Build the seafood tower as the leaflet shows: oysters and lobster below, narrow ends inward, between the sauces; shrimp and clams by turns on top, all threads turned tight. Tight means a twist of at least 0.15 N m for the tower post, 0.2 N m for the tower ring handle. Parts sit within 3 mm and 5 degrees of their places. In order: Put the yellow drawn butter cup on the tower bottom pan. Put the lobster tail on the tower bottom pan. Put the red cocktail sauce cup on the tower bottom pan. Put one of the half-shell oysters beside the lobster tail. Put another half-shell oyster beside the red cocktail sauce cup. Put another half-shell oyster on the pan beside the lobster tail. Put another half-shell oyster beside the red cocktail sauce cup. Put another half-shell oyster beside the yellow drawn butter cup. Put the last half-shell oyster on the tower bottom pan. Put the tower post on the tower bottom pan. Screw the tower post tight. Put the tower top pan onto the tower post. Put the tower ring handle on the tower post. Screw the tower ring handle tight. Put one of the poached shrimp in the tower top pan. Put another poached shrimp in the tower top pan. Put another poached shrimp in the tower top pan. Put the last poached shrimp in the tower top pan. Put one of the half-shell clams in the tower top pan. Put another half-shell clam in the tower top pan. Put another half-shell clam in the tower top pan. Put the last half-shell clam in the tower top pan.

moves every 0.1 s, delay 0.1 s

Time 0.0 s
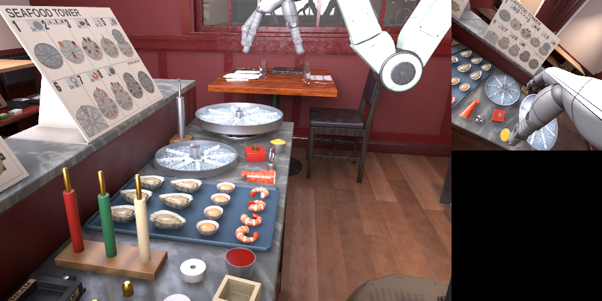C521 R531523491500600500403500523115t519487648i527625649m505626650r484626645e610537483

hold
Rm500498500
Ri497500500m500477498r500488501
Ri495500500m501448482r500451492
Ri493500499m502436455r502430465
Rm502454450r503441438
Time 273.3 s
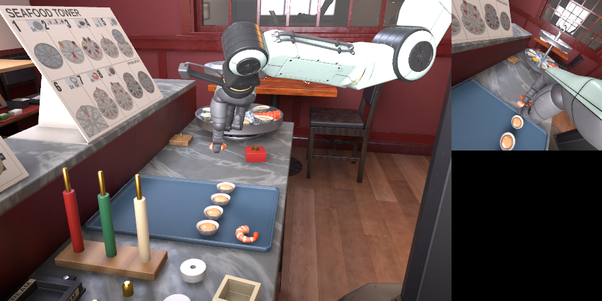C521 R494568442483598507508495600001t520541649i522570651m508553582r487550573e588521435

R472474547501510501500
R474475549501509501500
R477476551501509500500
R480476552501509500500
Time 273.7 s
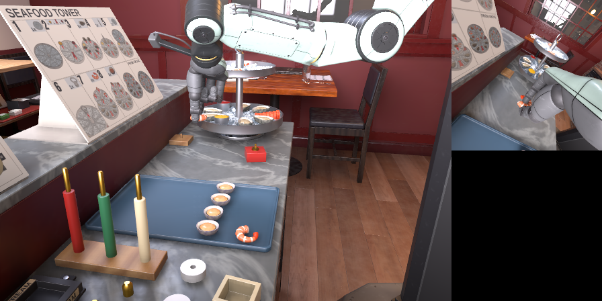C521 R482557463485598509523495597001t520541649i522570651m508553582r487550573e574513441

R484477553500509500500
R487478555500510501500
R491478556501510501500
R495479557501509500500
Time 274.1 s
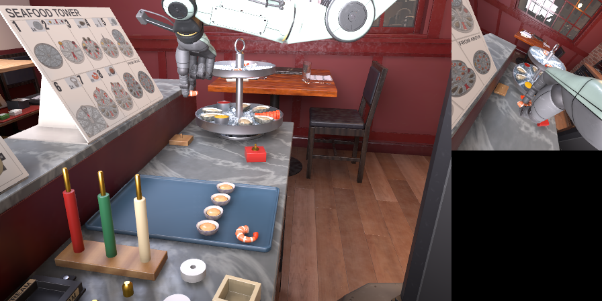C521 R475547487486598511537495593001t520541649i522570651m508553582r487550573e562504450

R499480557500509500500
R502482557500510500500
R506483558501510500500
R509485558501509500500
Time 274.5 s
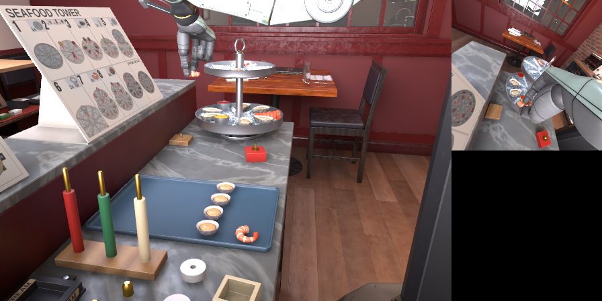C521 R475539513488598513550495586001t520541649i522570651m508553582r487550573e555495463

R513487557501509500500
R516489557501510500500
R518491556500510501500
R518495551500508501500
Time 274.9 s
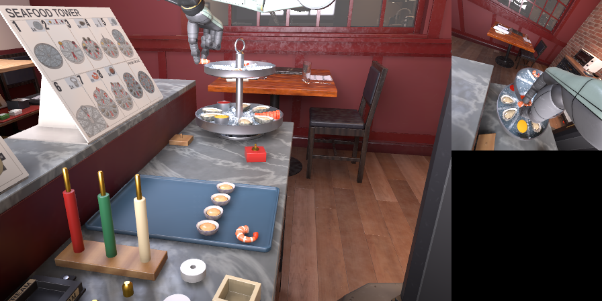C521 R481534539490598515562494578001t520541649i522570651m508553582r487550573e553488476

R518502542501507500500
R513506529501505500500
R507508515501503500500
R503507505500502500500
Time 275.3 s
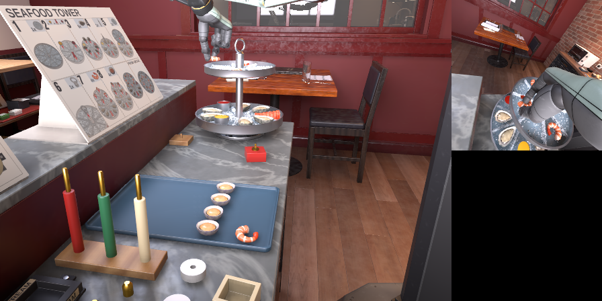C521 R488535555491598516569495572001t520541649i522570651m508553582r487550573e554483487

hold
R500500500
hold
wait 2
R500503499
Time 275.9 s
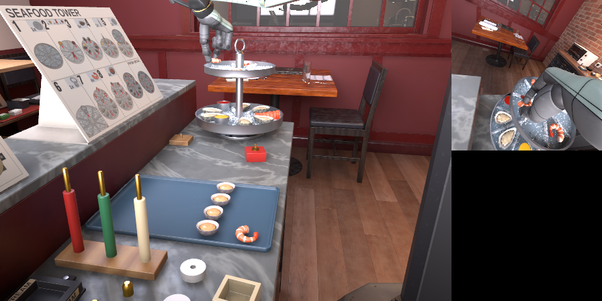C521 R488536556491598516570495571001t520541649i522570651m508553582r487550573e554482488

R500505499501499500500
R500508500
R500509500500499499500
R500507500
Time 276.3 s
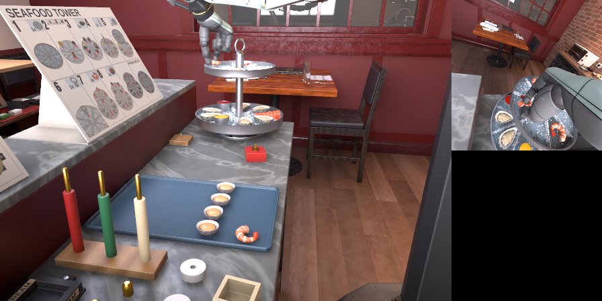C521 R488539556491598517569494572001t520541649i522570651m508553582r487550573e554483487

R500505500t501504499i500496499
Rt500501500i500499500
Rt500499500i500501500
hold
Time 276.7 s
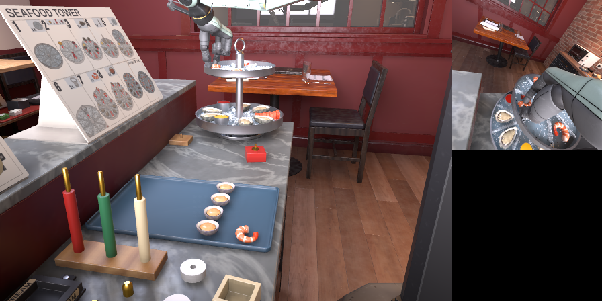C521 R488541556492598516569494572002t520541649i521571651m508553582r487550573e554483488

Rt500499500i500501500
Rt500499500i500501500
Rt500498500i500502500
Rt500499500m500500502r500500501
